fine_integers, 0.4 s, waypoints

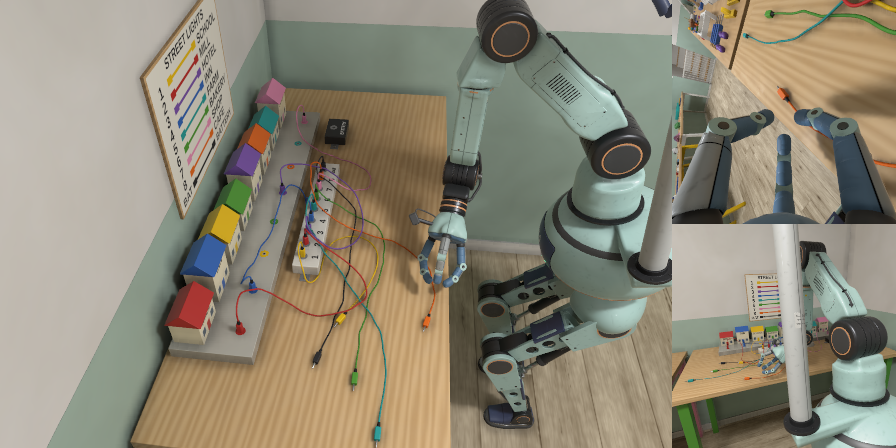R 315 226 820, 15 80 -58, -10 -57 -82, 28, tips 0 -22 147, 19 11 146, -19 11 146. Base. Camera 410 1077 1790, 11 -71 -69, -99 -13 -2
31468,22568,82003,-21779,1877,-1063,2788,0,-2166,14696,1889,1106,14646,-1918,1132,14633,0,0,0

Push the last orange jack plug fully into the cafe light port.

32222,26731,80561,-21732,2444,-1336,2713,0,-2215,14700,1968,1120,14651,-1818,1032,14633,23,0,0
